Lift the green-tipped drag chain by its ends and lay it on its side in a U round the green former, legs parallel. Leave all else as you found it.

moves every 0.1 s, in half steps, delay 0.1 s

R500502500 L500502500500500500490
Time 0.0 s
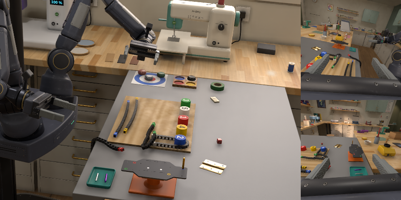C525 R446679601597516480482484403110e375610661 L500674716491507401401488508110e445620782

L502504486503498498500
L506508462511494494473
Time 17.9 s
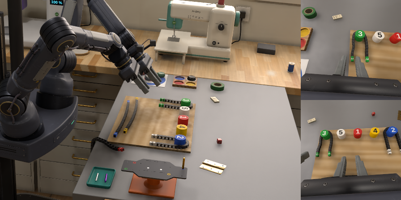C525 R509696691565575495492500400023e433625631 L521703732566574489483500401023e431614776

L482474516
hold
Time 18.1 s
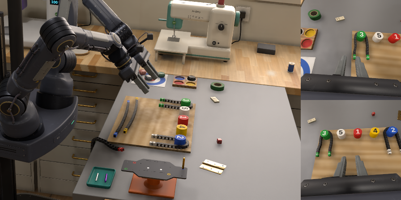C525 R509696691565575495492500400023e433625631 L518698735566574489483500401023e424614779

hold
hold
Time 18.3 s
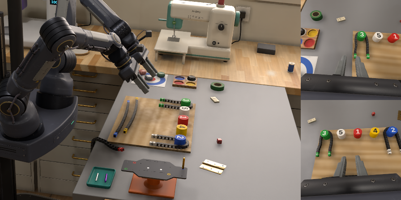C525 R509696691565575495492500400023e433625631 L517697736566574489483500401023e422614779

hold
hold
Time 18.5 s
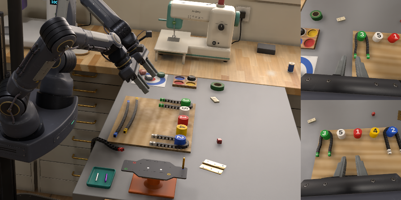C525 R509696691565575495492500400023e433625631 L517697736566574489483500401023e422614779

hold
hold
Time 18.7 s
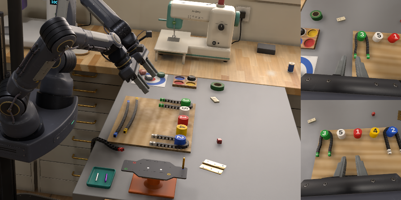C525 R509696691565575495492500400023e433625631 L517697736566574489483500401023e422614779

hold
hold
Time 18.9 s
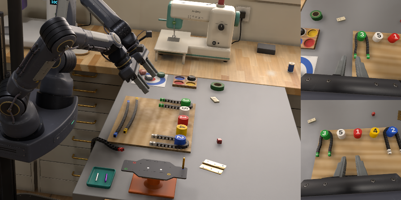C525 R509696691565575495492500400023e433625631 L517697736566574489483500401023e422614779

hold
hold
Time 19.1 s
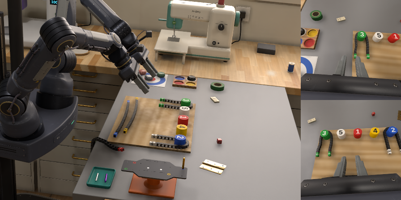C525 R509696691565575495492500400023e433625631 L517697736566574489483500401023e422614779

done
